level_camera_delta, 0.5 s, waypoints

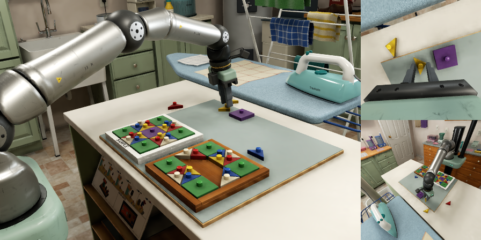R 127 428 1125, 13 99 6, 37 0 -93, 28. Base. Camera 473, -3 40 92, 100 7 0

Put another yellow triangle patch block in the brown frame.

R500506500499501501472 B500501500
